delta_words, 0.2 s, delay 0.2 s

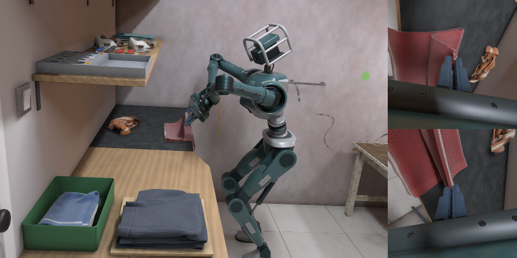R 3 607 2222, -67 74 -3, -74 -67 -3, 3. L -4 616 1988, -68 73 -2, -73 -68 -3, 5. Base. Camera 1516, 2 31 95, 100 -6 0

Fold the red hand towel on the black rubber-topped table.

R right 51 down 44 away 8 tipleft 4 close 3 L right 48 down 39 away 7 tipleft 3 open 2 B500500500
